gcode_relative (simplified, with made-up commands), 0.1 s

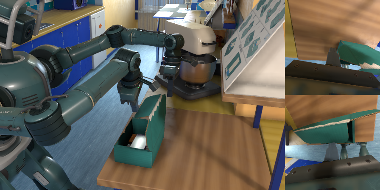R 466 25 194, 2 35 -94, -4 -93 -35, 0. L 561 237 161, -1 -14 -99, -7 -99 14, 0. Base. Camera 672 -836 658, -19 89 -42, 98 21 1

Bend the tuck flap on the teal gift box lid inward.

T1 G91 G1 X-5.7 Y-10.9 Z4.8 A-0.7 B-0.1 C-0.1 S0.3
